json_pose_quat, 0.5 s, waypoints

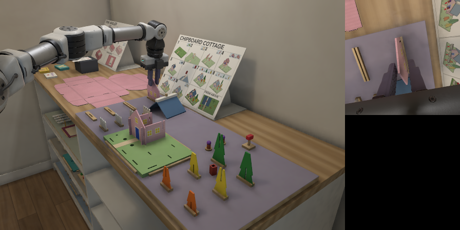R 862 342 104, -1 15 -99, 100 2 0, 22. Base. Camera 270 -667 481, 51 75 -42, 82 -57 -1
{"arm": {"position": [0.862, 0.342, 0.104], "rotation": [0.055, -0.700, -0.711, -0.051], "gripper": 0.022}, "base": [0.000, 0.000, 0.000]}

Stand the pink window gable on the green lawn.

{"arm": {"gripper": 0.000}}
